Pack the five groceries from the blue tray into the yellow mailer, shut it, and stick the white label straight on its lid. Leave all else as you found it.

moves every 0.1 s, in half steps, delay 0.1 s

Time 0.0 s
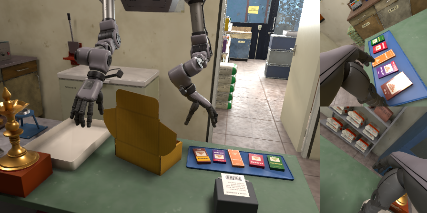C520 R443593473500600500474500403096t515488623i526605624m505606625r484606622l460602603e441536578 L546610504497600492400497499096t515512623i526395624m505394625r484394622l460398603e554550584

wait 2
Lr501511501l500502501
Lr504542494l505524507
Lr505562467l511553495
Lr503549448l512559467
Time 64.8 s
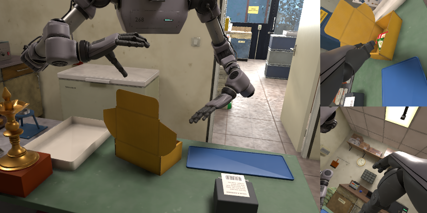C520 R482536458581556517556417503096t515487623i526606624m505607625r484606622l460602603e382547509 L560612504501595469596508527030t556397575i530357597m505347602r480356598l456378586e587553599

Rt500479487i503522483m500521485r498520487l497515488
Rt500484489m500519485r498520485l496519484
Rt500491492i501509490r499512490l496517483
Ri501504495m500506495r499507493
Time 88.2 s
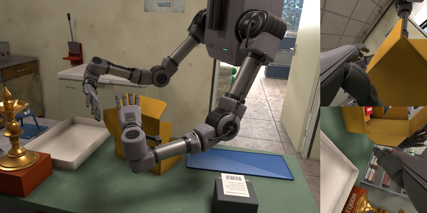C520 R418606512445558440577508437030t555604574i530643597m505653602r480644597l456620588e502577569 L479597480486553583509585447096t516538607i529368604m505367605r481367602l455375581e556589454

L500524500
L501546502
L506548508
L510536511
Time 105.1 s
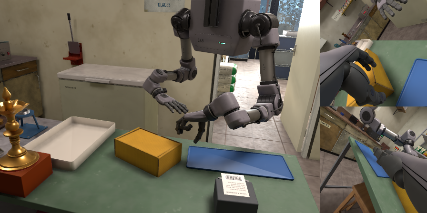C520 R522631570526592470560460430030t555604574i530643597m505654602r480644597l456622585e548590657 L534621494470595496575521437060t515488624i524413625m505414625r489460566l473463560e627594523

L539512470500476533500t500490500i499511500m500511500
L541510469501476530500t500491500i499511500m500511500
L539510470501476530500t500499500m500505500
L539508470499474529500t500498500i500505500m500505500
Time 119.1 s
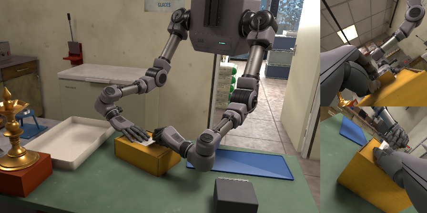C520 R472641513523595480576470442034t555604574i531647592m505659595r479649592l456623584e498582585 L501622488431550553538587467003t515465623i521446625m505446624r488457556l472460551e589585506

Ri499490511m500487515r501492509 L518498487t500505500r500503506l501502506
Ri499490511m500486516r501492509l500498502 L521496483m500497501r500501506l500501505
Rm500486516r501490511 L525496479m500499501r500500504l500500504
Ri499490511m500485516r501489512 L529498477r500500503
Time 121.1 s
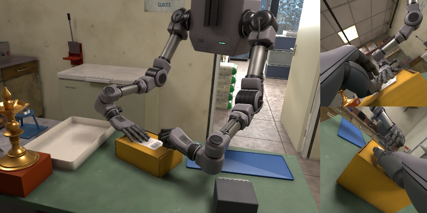C520 R473639512524595479575468443029t555604574i530642599m505653603r480643600l456622585e498582585 L508620482431550553538587467014t515468624i522438625m505439625r489460566l473462559e594584503

R524490486500502496500i499495504m500485512r501494505 L541438474t500503500i500498500m500497500
R540494472500500496500i500499500m500486511r500498501 L535436476t500506500i501494500m500494500
R554500461i501506494m500491507r500504496 L526446481t500509500i501491500m500491500
R549514463i501509491m500496503r499508493 L516468488t500511500i501490500m500490500
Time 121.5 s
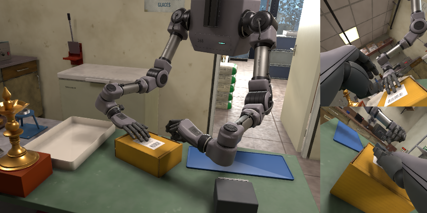C520 R477636510528593478573464442017t555604574i529633606m505639615r481634608l456622585e500583585 L516608477431550553538586467019t515470624i522436625m505436625r489460566l473462559e604585501

R535526476i501508493m499500500r499509492 Lt500511500i501489500m500489500
R516534492m500499500r499506494 Lt500509500i501491500m500491500
R507534501m500499501
R504526503m500496503r500502497
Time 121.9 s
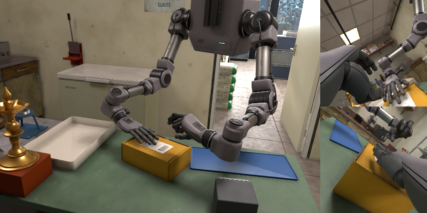C520 R483639504529593477573463443026t556604574i530643597m505646609r480644598l456622585e504582581 L518604475431550553538587467045t515483624i523423625m505423625r489460566l473462559e607585501

R505516502m500497503r500503497
R507494501m500497504r500501498
R504476503m500497503r500503496 L502500499
R482476518m500498502r500500499
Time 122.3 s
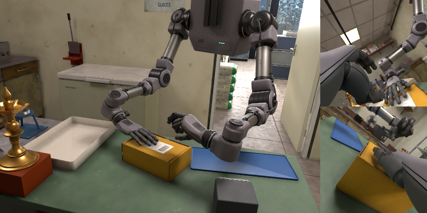C520 R483640504529593477573463443028t555604574i530643597m505651605r480645598l456622585e503582581 L518604475431550553538587467050t515485624i523421625m505421625r489460566l473462559e607585500

R455486535m500503497r500499501
R438494547m500505495
R440500546
R455512535
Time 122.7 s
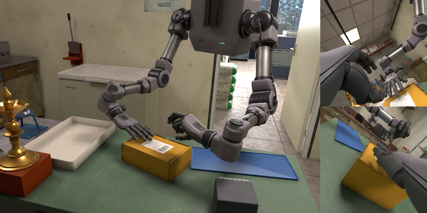C520 R476637510527594479574465442029t555604574i530643597m505652604r480645597l456622585e500583585 L518604475431550553538587467050t515485624i523421625m505421625r489460566l473462559e607585500

R471522523
R487528511
R494524505
R498516501
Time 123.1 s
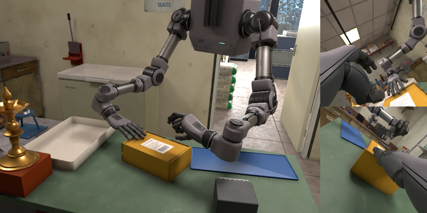C520 R469640516527594479574465442030t555604574i530643597m505653602r480644598l456622585e494581587 L518604475431550553538587467050t515485624i523421625m505421625r489460566l473462559e607585500

R499506503i500501499
R501482502
R501458502i500500499m500497503r500498503
R488438508r500499501
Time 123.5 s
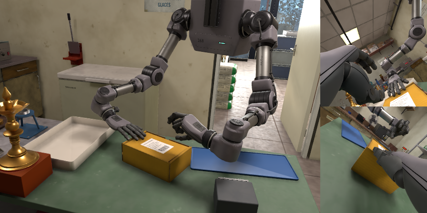C520 R469640516528594478574465442031t555604574i530645596m505654601r480645597l456622585e494581587 L518604475431550553538587467050t515485624i523421625m505421625r489460566l473462559e607585500

R474428519i500499501m499500500
R455428535
R446434544
R448442540
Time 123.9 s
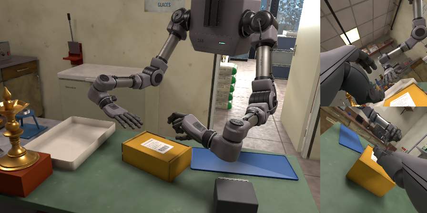C520 R464627520527594479574466442030t555604574i530644596m505653602r480644598l456622585e492582592 L518604475431550553538587467050t515485624i523421625m505421625r489460566l473462559e607585500

R459456531
R477476518
hold
R500500500
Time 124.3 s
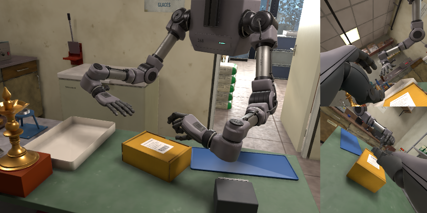C520 R456617526527594479574466442030t555604574i530643597m505653602r480644598l456622585e486580597 L518604475431550553538587467050t515485624i523421625m505421625r489460566l473462559e607585500

hold
hold
hold
L501500497
L500500496
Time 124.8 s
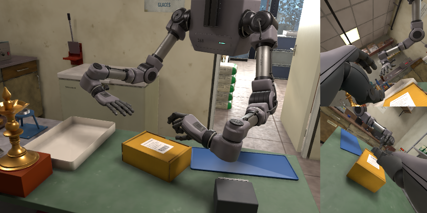C520 R456617526527594479574466442030t555604574i530643597m505653602r480644598l456622585e485580597 L518604475431550553538587467050t515485624i523421625m505421625r489460566l473462559e607585500

L500500496
hold
hold
R517514485502500504500 L515488490t500502500i500498500m500498500
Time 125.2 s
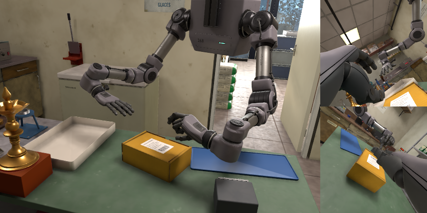C520 R456617526527594479574466442030t555604574i530643597m505653602r480644598l456622585e485580597 L518604475431550553538587467050t515485624i523421625m505421625r489460566l473462559e606584500

R536526469503498507500 L528474480t500506500i501495500m500494500
R550536456505498506500 L538468473t500509500i501492500m500491500
R550538456506498508500 L533472476t500511500i501490500m500490500
R547538460506498508500 L518482487t500511500i501489500m500490500
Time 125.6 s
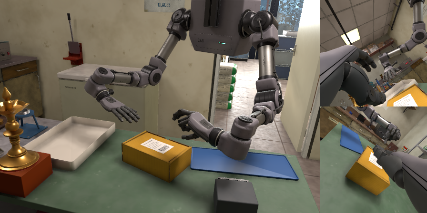C520 R463623520524595482576470442030t555604574i530643597m505653602r480644598l456622585e491581592 L524599470431550553538587467064t515492624i524414625m505413626r489460566l473462559e611583498

R549536459506498508500 Lt500511500i501490500m500490500
R547538460506498508500 L500500500t500511500i501490500m500489500
R542536462506498508500 Lt500510499i501490500m500489500
R530538475 Li501493499
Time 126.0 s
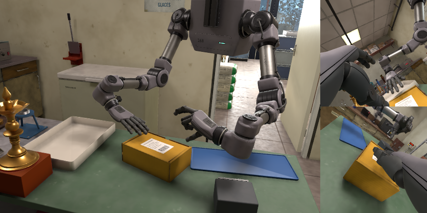C520 R472631512519597487578477442030t555604574i530643597m505653602r480644598l456622585e500582584 L525598469431550553538587467093t515508624i525399625m505399626r489460566l473462559e613582496

R515536486 Lt500503499
R502532499
R496524502
R496514502
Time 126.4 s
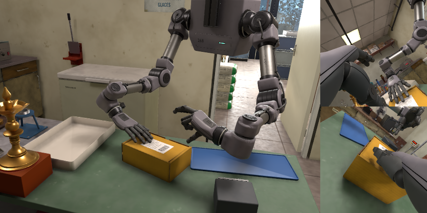C520 R475637509518598488579479442031t555604574i530643597m505655600r480645597l456622585e503581580 L525598469431550553538587467096t515512623i526394624m505394626r489460566l473462559e613582496

R499506503501500502500
R503486501m500497504
R507470497m500496505r500498503
R528470480m500497503
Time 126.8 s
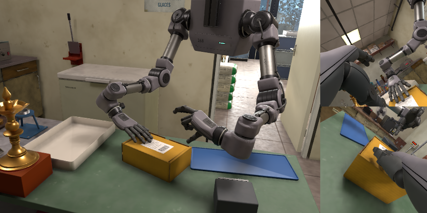C520 R475636509517598487579478442030t555604574i530644597m505654602r480645597l456622585e502581581 L525598469431550553538587467096t515512623i526394624m505394626r489460566l473462559e613582496

R549480463m500499500r500500501
R564492454m500501499r500500499 L502500499
R562500455
R547512464m500501499
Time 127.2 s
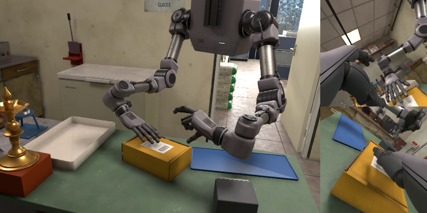C520 R485633502517598488579479442030t555604574i530643597m505653602r480644598l456622585e509581577 L525598469431550553538587467096t515512623i526394624m505394626r489460566l473462559e613582496

R529524477
R510530493
R499526503
R497516504
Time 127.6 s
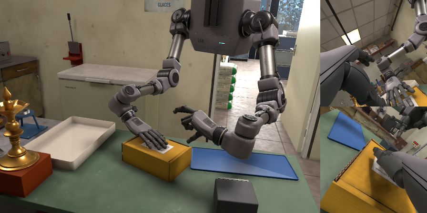C520 R490637498517598488579479442031t555604574i530643597m505655600r480645597l456622585e513580573 L525598469431550553538587467096t515512623i526394624m505394626r489460566l473462559e613582496

R497510504
R489506510m500498503r500499502
R481504516
R475502521m500496505
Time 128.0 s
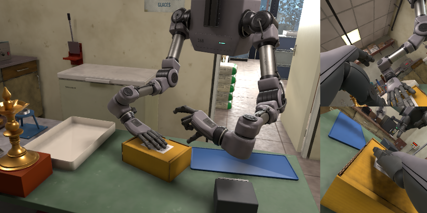C520 R489638499518597487579478443032t555604574i530645596m505657598r480647595l456622585e512580574 L525598469431550553538587467096t515512623i526394624m505394626r489460566l473462559e613582496

R473502522m500495506r500497504
R475502521m500495506
R476498518m500494507
R483476515i500498501m500494507r500496504
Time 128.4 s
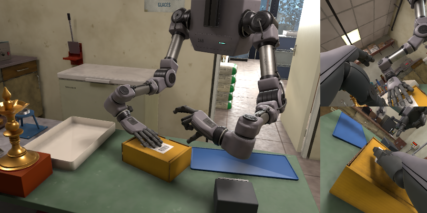C520 R485638502518598487579478442031t555604574i530644596m505656599r480646596l456622585e509581576 L525598469431550553538587467096t515512623i526394624m505394626r489460566l473462559e613582496

R487450511i500499501m500494507
R474434519m500497503r500499501
R452430534m500502498r500502498
R429434552m500503496
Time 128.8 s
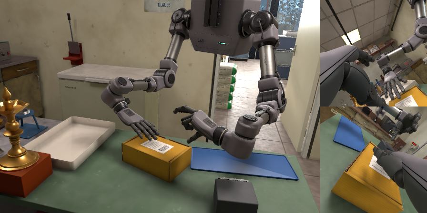C520 R480628506517598487579479442028t555604574i530643597m505650606r480643599l456622585e508582578 L525598469431550553538587467096t515512623i526394624m505394626r489460566l473462559e613582496

R423440557m500503497
R429450552
R442460541m500501499
R469478524
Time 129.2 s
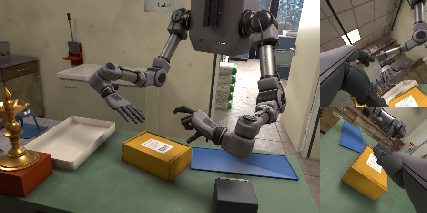C520 R465616516517598487579479442030t555604574i530643597m505653602r480644598l456622585e497581585 L525598469431550553538587467096t515512623i526394624m505394626r489460566l473462559e613582496

R488490508
hold
hold
hold
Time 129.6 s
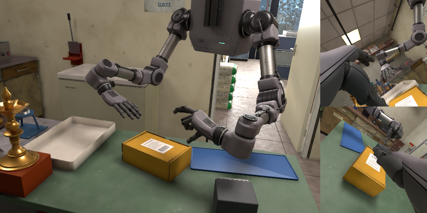C520 R463614518517598488579479442030t555604574i530643597m505654602r480644598l456622585e494580587 L525598469431550553538587467096t515512623i526394624m505394626r489460566l473462559e613582496

hold
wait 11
L496532502497492493500
L492566506493482486500
L489588510491476482500
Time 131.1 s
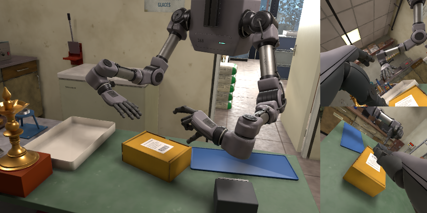C520 R463614518517598488579479442030t555604574i530643597m505654602r480644598l456622585e494580587 L525599469431551551539586467096t515512623i526394624m505394626r489460566l473462559e613583497

L487588511491474482500
L483576510493478486500
L478556515495486489500
R500500500 L476532518497492495500
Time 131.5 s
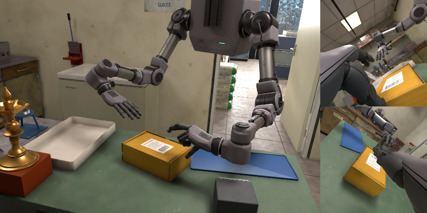C520 R463614518517598488579479442030t555604574i530643597m505654602r480644598l456622585e494580587 L522617471431562537555579471096t515512623i526394624m505394626r489460566l473462559e614588505

L472512520
L474502519
L472500520
L471500523500500500500
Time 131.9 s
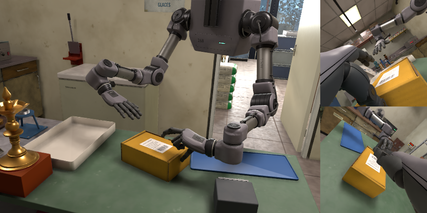C520 R463614518517598488579479442030t555604574i530643597m505654602r480644598l456622585e494580587 L517622474431564534558577472096t514513623i526394624m505394626r489460566l473462559e611590509

L474498519t501498501
L496482502
L523460482
L538434473
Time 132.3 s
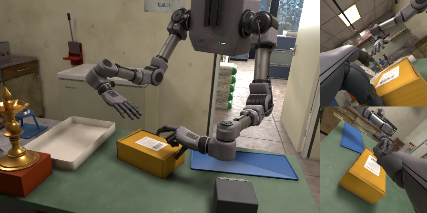C520 R463614519517598488579479442030t555604574i530643597m505654602r480644598l456622585e494580587 L513620478431564534558577472096t515513623i526394624m505394626r489460566l473462559e609591512

L534420475
L524420482t500501500
L520432486
L512460492
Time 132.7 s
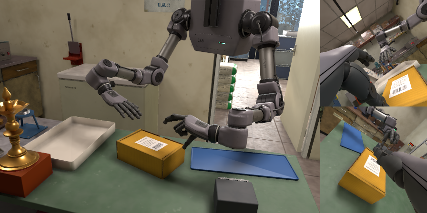C520 R463614518517598488579479442030t555604574i530643597m505654602r480644598l456622585e494580587 L520606473431565533558576472096t515512623i526394624m505394626r489460566l473462559e618589507

L505484497
hold
hold
hold
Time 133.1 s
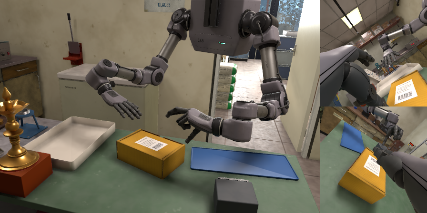C520 R463614518517598488579479442030t555604574i530643597m505654602r480644598l456622585e494580587 L521600472431564534558577472096t515512623i526394624m505394626r489460566l473462559e621587505

hold
hold
hold
hold
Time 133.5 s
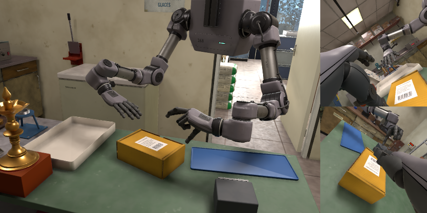C520 R463614518517598488579479442030t555604574i530643597m505654602r480644598l456622585e494580587 L521600472431564534558577472096t515512623i526394624m505394626r489460566l473462559e621587505

hold
hold
hold
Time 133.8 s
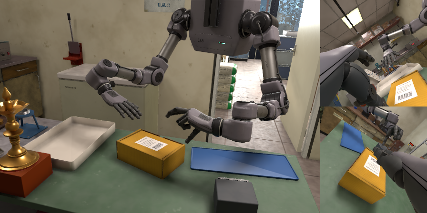C520 R463614518517598488579479442030t555604574i530643597m505654602r480644598l456622585e494580587 L521600472431564534558577472096t515512623i526394624m505394626r489460566l473462559e621587505

hold
hold
hold
hold
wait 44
done
